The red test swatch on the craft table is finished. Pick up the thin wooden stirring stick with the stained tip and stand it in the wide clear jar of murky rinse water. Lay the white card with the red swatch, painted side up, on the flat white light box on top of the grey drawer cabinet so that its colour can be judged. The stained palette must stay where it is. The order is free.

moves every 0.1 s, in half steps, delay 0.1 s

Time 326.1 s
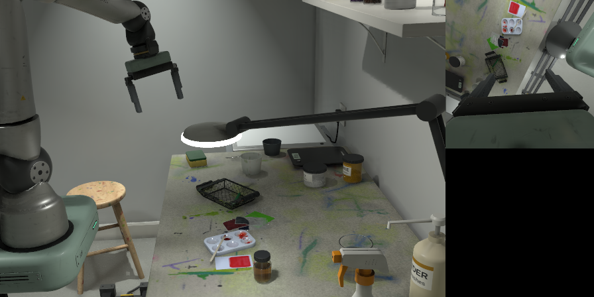C519 R452584579520598494414514451110e388502512

hold
R501502498499502502500
R500512493499508504500
R497528486499518512500
R497546476498532521500
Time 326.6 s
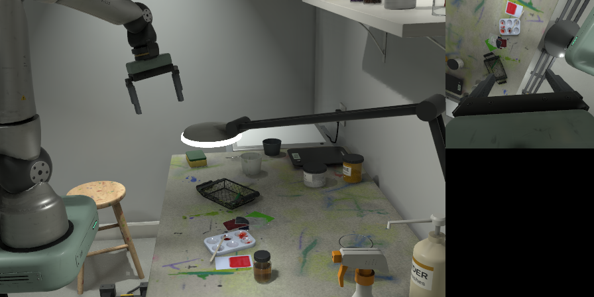C519 R451587577515599492410510457110e389502514

R494560469497544529500
R489570463495556535500
R485576458492570540500
R481580458491582545500
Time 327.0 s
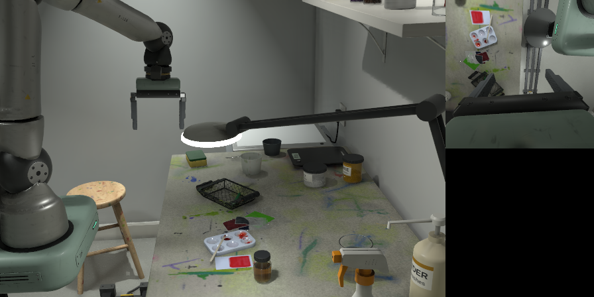C519 R449602569484598489401484499110e398504522

R478578461489590548500e562522555
R480574465485598550500e567528558
R488568472482606551500e576536552
R498564474481612552500e582542547
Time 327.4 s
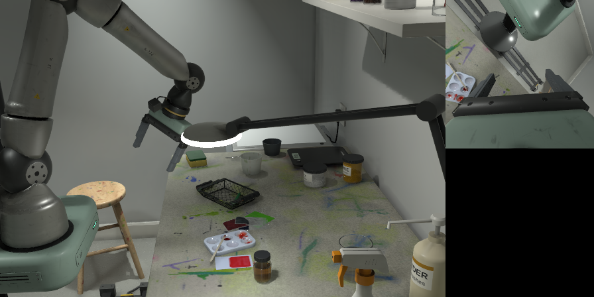C519 R445619561445583507441456568110e413510534

R513560477481616550500e584548540
R532558478479616549500e587554533
R548558472478614546500e587560525
R562558462481612542500e581562519
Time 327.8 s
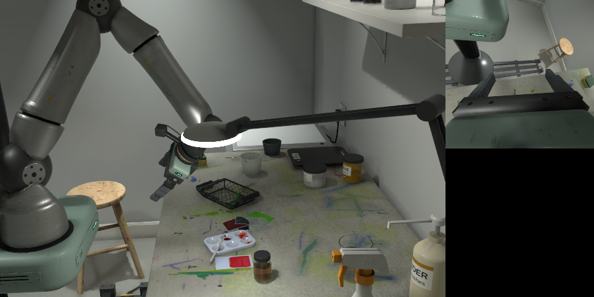C519 R452632556442565549534464587110e433522542

R568556450482610536500e577564511
R576556435484604530500e571564505
R574552424486596524500e567564502
R566546417488586521500e557558498
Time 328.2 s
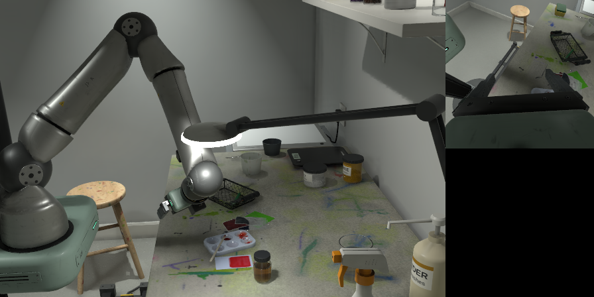C519 R468645542479562575593489535110e449537544

R558538416490574515500e548554494
R549532417490564510500e539548493
R538524427491552506500e532540493
R526516440493540503500e523532494
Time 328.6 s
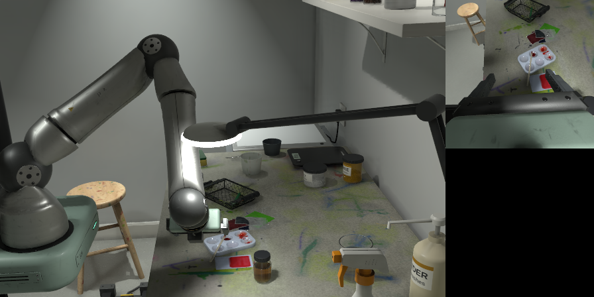C519 R479652523511567573599500485110e459548542

R517512458496528502500e517522497
R509506477497514501500e508512498
hold
R500500500
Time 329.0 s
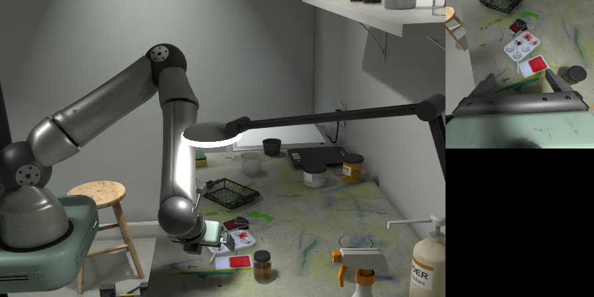C519 R481653517520569570596500472110e461551541

R502500501500500500500
hold
R499502502500500500476
R499512509
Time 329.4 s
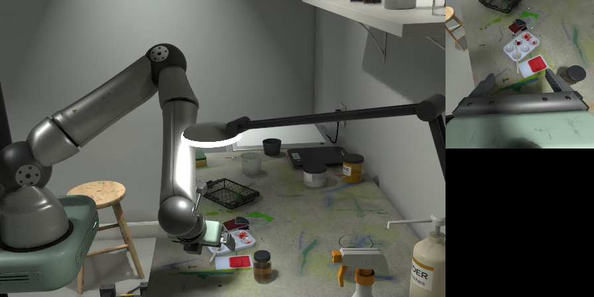C519 R481653517520569570596500472103e461551541

R500524517500500500460
R501538527500500500460
R501548534500500500460e509534523
R503544534500500500475
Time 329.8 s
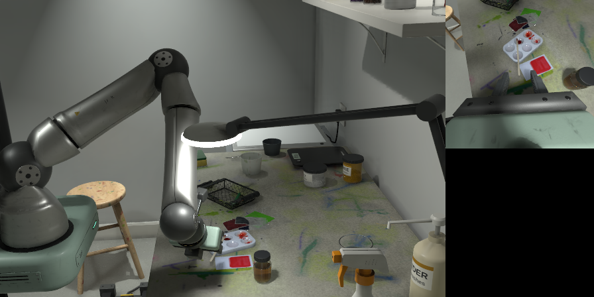C519 R482661523520568570596500472022e463556544

R504536529
R505526521
R504518515
hold
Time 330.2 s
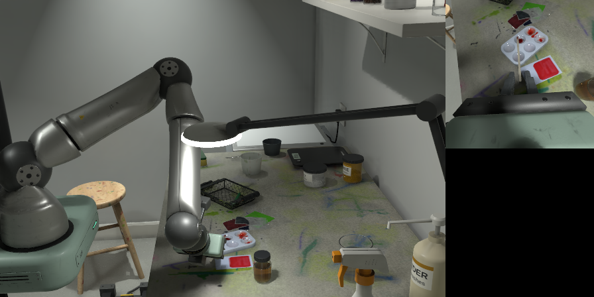C519 R483668528520568570596500472021e463560547

R501502503
R500500500500500500479
hold
hold
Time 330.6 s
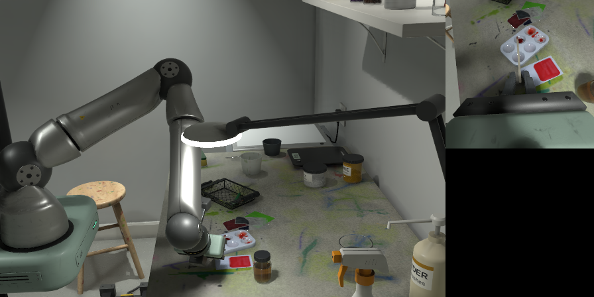C519 R483668528520568570596500472000e463560547

hold
R500498500
R500482500
R500460500e482470502
R500438500e468450507
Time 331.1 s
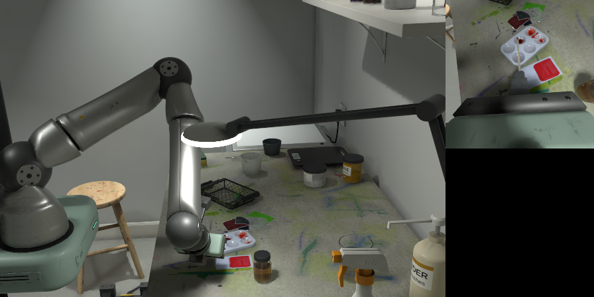C519 R483665528520568570596500472000e461556547

R499426502e461438505
R500436500e464446502
R500458500e474464499
R500478500e487482498
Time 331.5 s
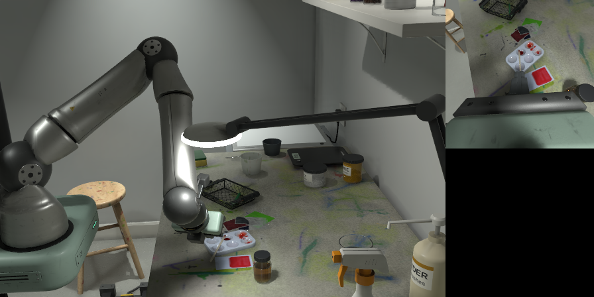C519 R483651528520569570596500472000e454545548

Re497496501
hold
hold
R499518497501500498522
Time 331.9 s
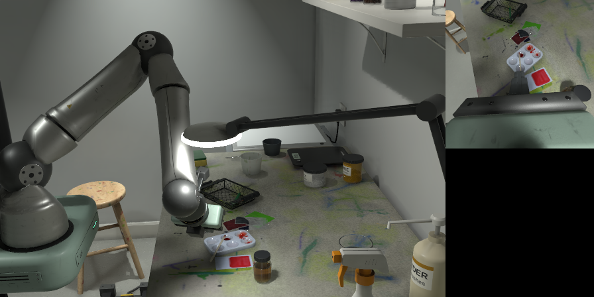C519 R483649528520569570596500472000e453544548

R497540493
R498558489
R496566488e542562492
R499562497e532558500
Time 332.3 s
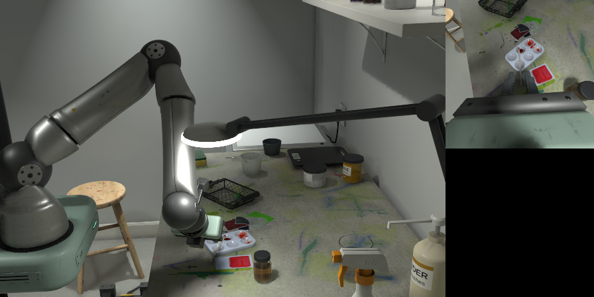C519 R482659526521568570596500472022e461555546

R502550508e519542504
R503536514
R504524515499500502497
R503512509
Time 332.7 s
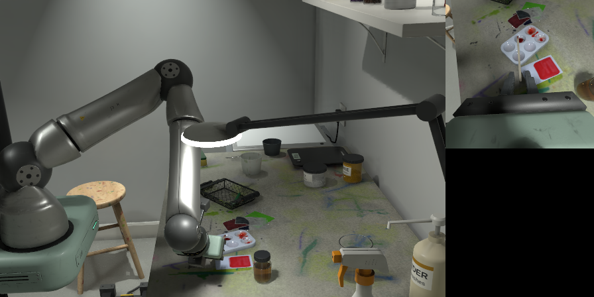C519 R482669528520568570596500472022e464562547

hold
hold
R500498500501500498481
hold
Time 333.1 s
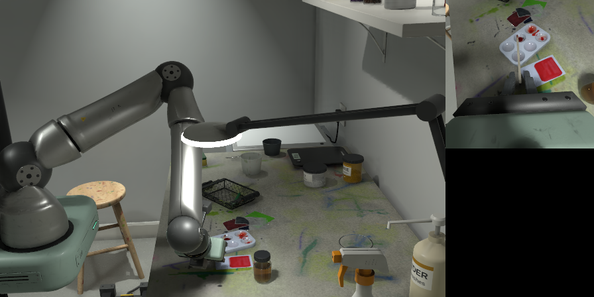C519 R483670529520568570596500472006e464562547

hold
hold
R500498500
R500482500
R500462500
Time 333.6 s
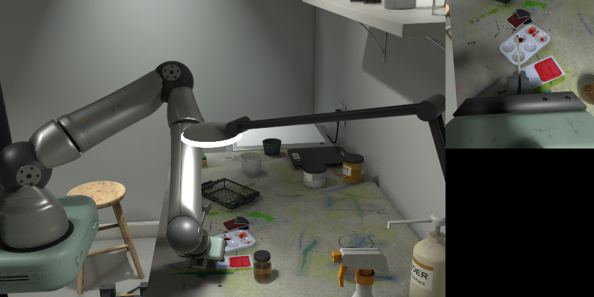C519 R483668529521568571596500472004e463560547

R500438500e470450509
R500426500
R499436502
R498456499
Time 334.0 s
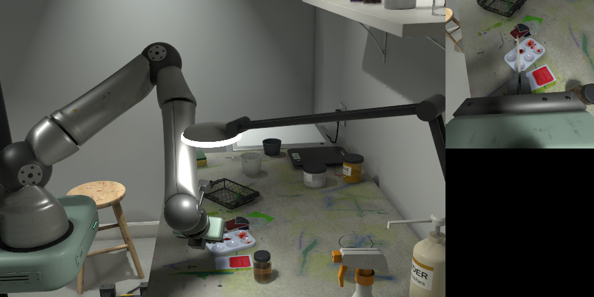C519 R483654529521568570596500472004e456548548

R500478500
hold
hold
hold
R513494506491496496500
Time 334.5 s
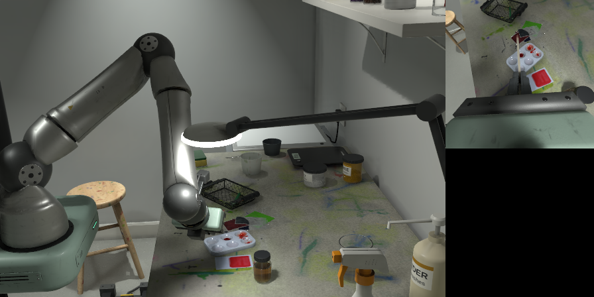C519 R483651529520568571596500472004e454545547

R526488515478492493500e460484541
R539480524467488487500e439478560
R555474530459484482500e424476569
R564468534455482481500e418482570
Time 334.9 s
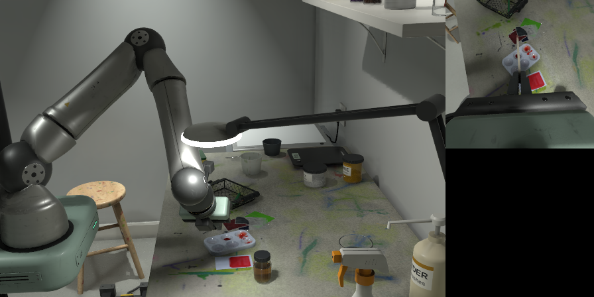C519 R490648533521579558597488481004e442541559

R567466534451482479500e421496569
R568464535451480479500e426508568
R568462535451480479500e436522565
R569462533450482478500e443534563
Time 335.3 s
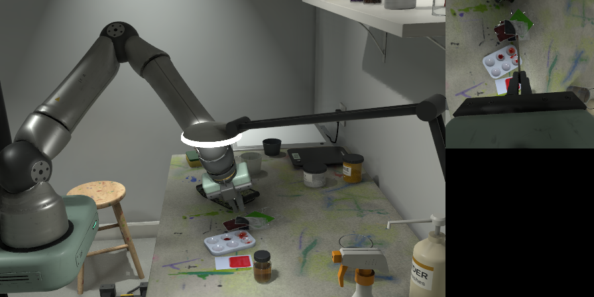C519 R505640541527591531596471504004e426542574

R569462533450482478500e452544559
R570462529451480479500e465554554
R572460525450480481500e476562549
R572460518450480481500e488568543
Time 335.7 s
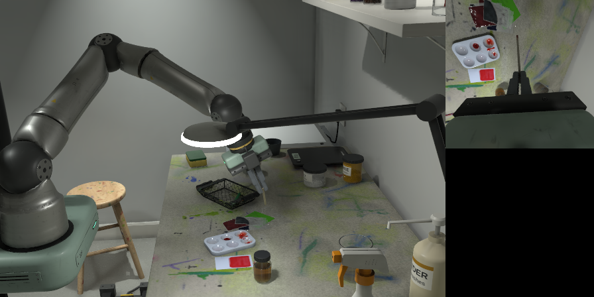C519 R520631547540592500587462531004e418554586

R574462509450480481500e498570535
R574462495449482482500e508572527
R573462482450482485500e519570518
R574468459451482486500
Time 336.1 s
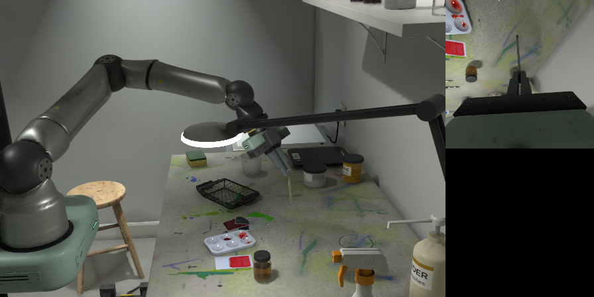C519 R537622548553580473576469557004e420569592

R572474433454486490500
R562482414460490495500
R548490405468494497500e554528478
R539494403474496499500e550524476
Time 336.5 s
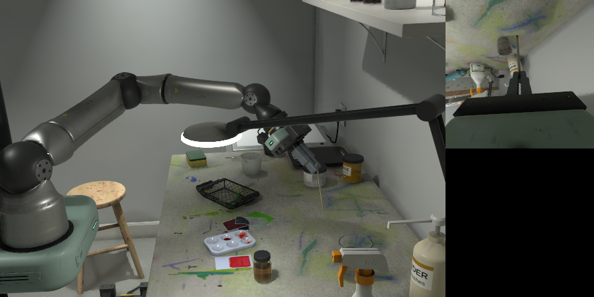C519 R551617532561565454568487572004e432578589

R537494411476498500500
R527496432480498501500
R518498456488498499500
R507498478
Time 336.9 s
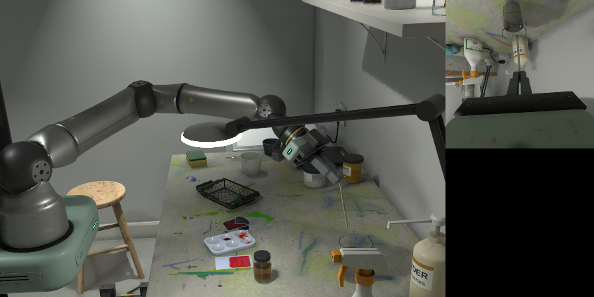C519 R559616515562557445567499574004e440581584

hold
hold
R500500500
R501502498
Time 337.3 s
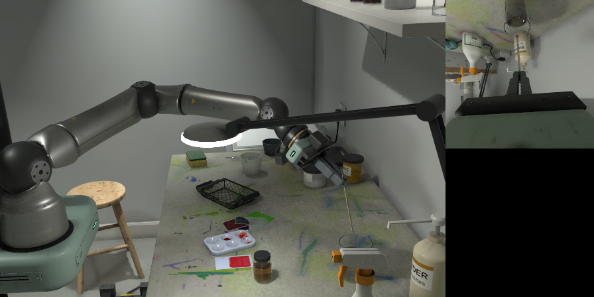C519 R559616514562556445567499575004e441581583

R501514498
R500532500
R501550498
R501564498e505542503
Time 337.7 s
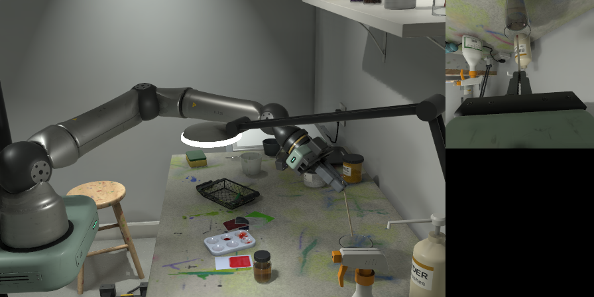C519 R560622513562556445567499574004e441583584

R501572498e506544502
R501572498
R501560498
R502548501
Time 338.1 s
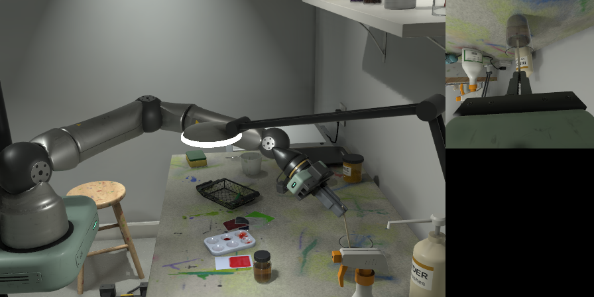C519 R560638513562556445567499574004e442592584

R501534503
R500522500499500502531
R500512500
R500504500
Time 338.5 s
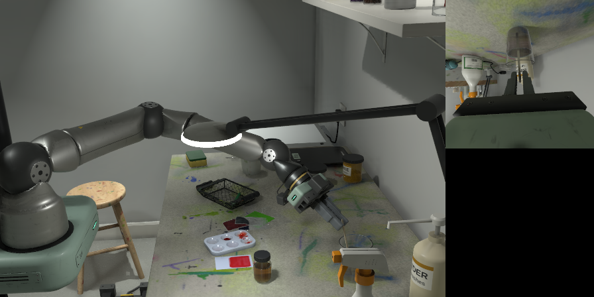C519 R560643513562556445567500574036e443595583

hold
hold
hold
R492486509
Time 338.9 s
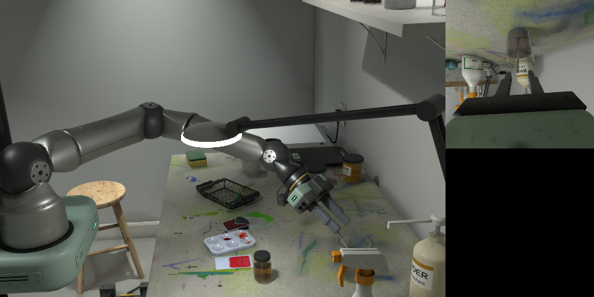C519 R560643513562556445567500574035e443595583

R480468518500500500508
R465450530501502498500e463476526
R455440537507504497504e452474530
R446452543519514494500e448476530
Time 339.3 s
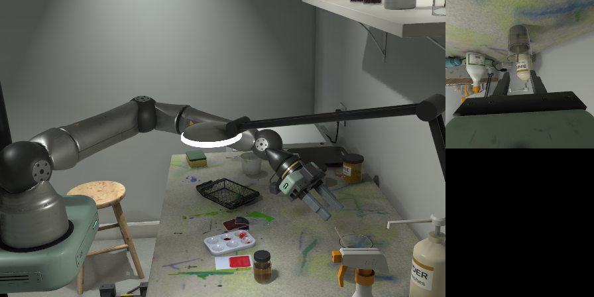C519 R553633519562557445568497574047e435590589

R441474544532526488500
R445490542541532487500
R447500539542534488504
R447504539541534487500
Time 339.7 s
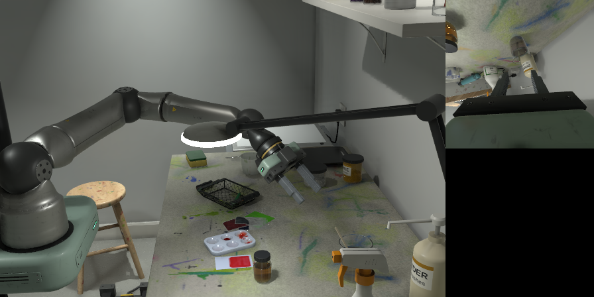C519 R540630528556566450580472552051e425585594

R448502540542534485500
R448504537543534486500e462482513
R450506534542532488504e460482512
R452508530541532487500e463478508
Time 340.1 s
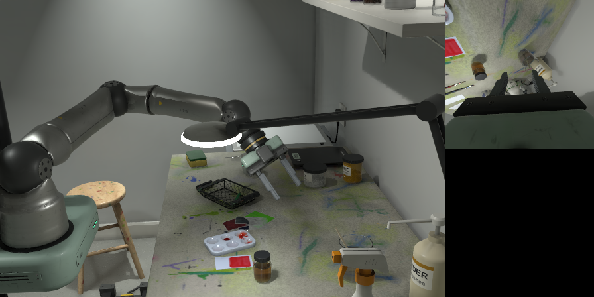C519 R529630537552575459585451518055e415581597

R454510524542532485500e464476507
R456514518543532486500e468474505
R457516514542532488504
R460520509541532487500
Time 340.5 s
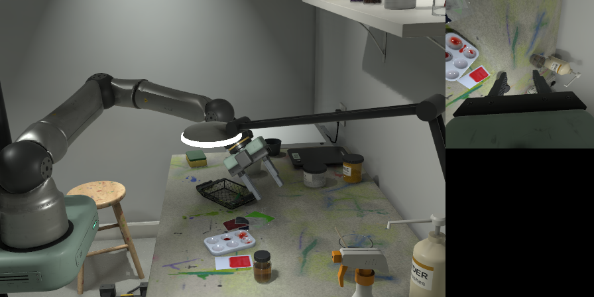C519 R519633541552581472579442479059e408575598

R462524503542532485500
R463526497543532486500e482474498
R465530491542532488504
R469532486541532487500
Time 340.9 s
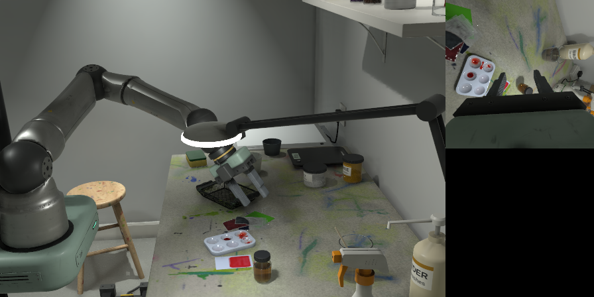C519 R510639541556582486562447442063e404569597

R468536480541534487500
R470538477542532485500e511504498
R472540474542532485504e519518501
R473540469542532488500e529524500
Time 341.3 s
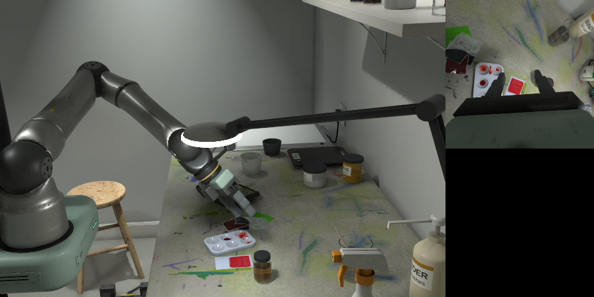C519 R503648536563578496538465414067e406569597

R473540469543532486500
R473538472539530486500
R476534474535528488500
R483524479528522490500
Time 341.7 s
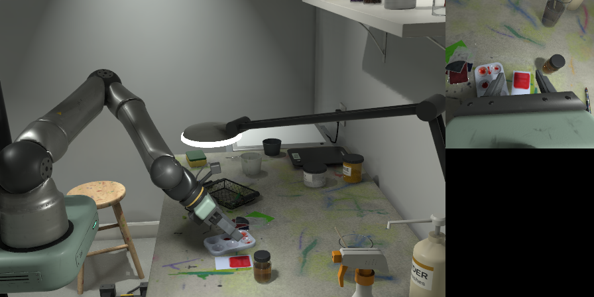C519 R498656530570571504514492401067e413575596

R489516485519514494503
R493508493509506497500
R498502499503502499500
hold
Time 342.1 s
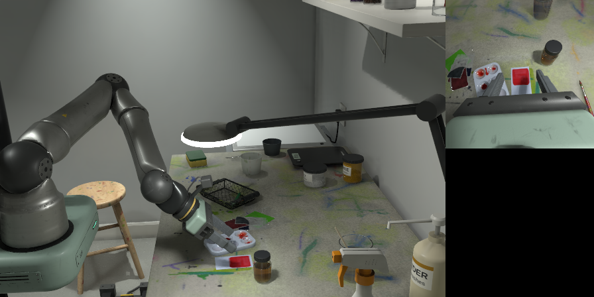C519 R496658527573568505507500400070e416577596

hold
hold
hold
R512510501
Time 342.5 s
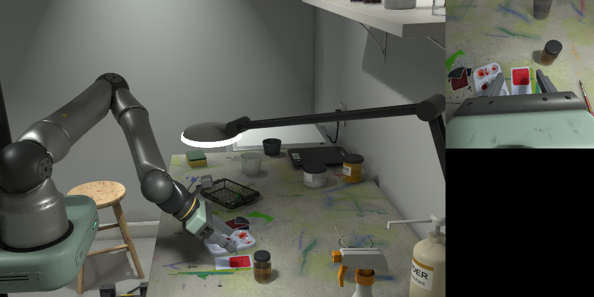C519 R496658528573568505507500400070e416576596

R525520503500500500496e516524499
R539530503e524532497
R545536504e532532493
R534540504e526534494
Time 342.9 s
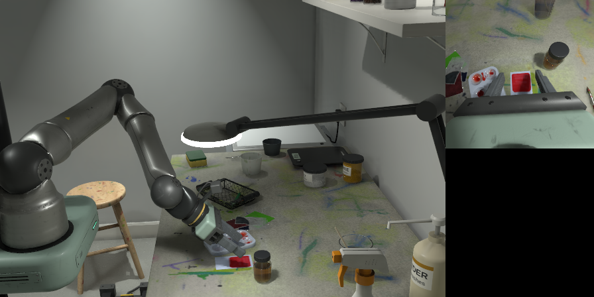C519 R504665528573568505507500400066e421582595

R516540501e516538499
R504532501e506530502
R502520501e502520501
R500510500
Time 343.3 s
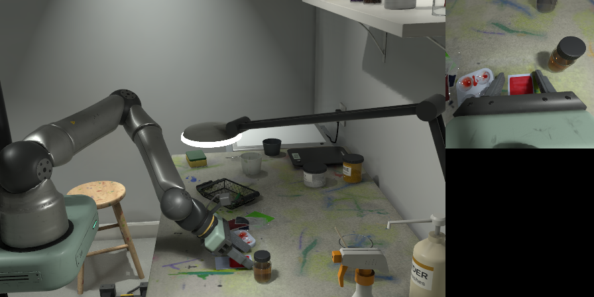C519 R506671528573568505507500400066e423589595

hold
hold
R500504500501500503487
hold
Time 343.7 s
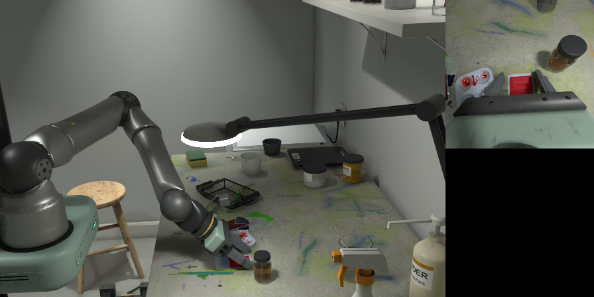C519 R506671528573568505507500400065e423589595

hold
R500506500500500500500
hold
R498506499
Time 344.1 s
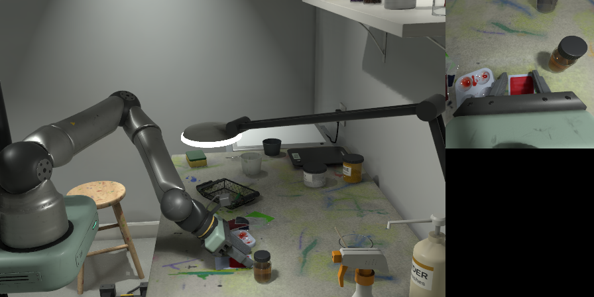C519 R506671529573568505507500400053e423589595

hold
hold
R498498499501500503504
R498488499501500503514
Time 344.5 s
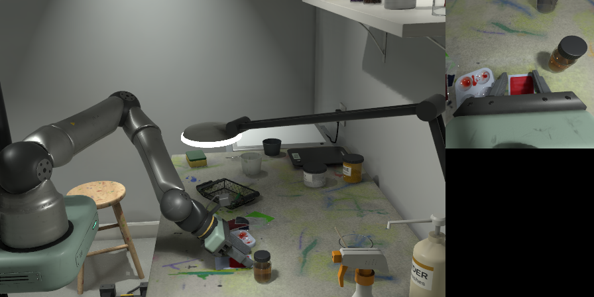C519 R506671529573568505507500400058e423589595

R501482498
R500484500
R500490500
hold
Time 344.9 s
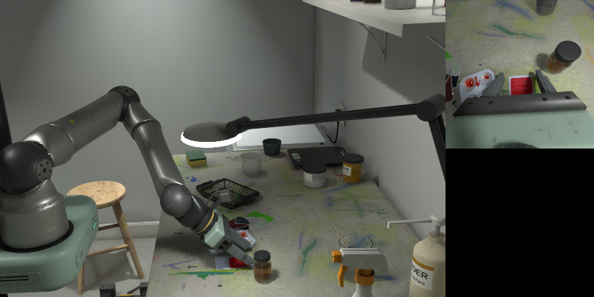C519 R506668528573569505507500400067e423585594

hold
hold
R500510500
R500520500501502498500
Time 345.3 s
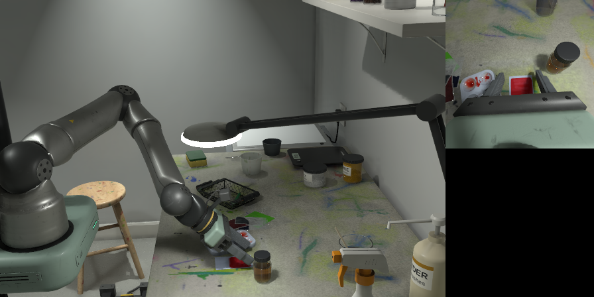C519 R506669528573569505507500400067e423586594

R501520498e501524503
R500514500e503516499
R500508500e503506499
Re504504498
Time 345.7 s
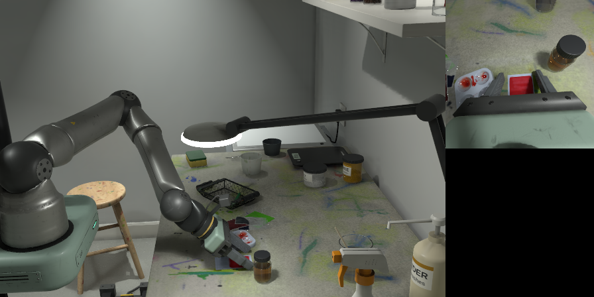C519 R506671528574568505506500400067e423589595

hold
hold
R500506500501500503486
hold
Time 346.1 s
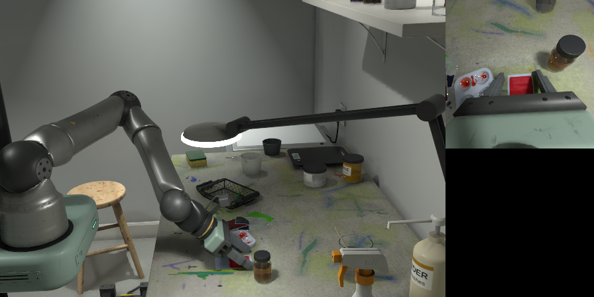C519 R506671528573568504506500400056e424589595

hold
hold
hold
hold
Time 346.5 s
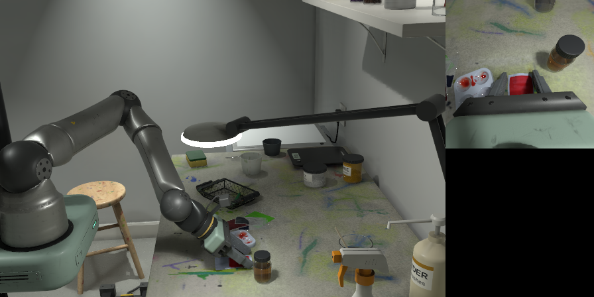C519 R506671528573568504506500400055e424589595

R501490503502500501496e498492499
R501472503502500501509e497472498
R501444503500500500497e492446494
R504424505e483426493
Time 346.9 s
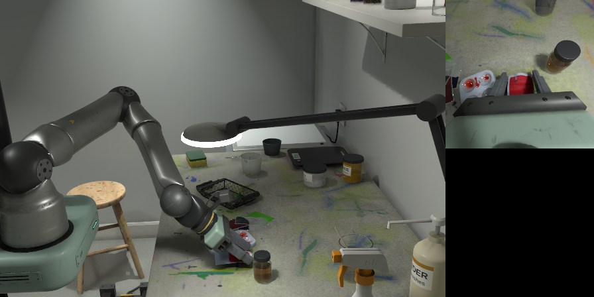C519 R506665528573568505506501400056e422582594

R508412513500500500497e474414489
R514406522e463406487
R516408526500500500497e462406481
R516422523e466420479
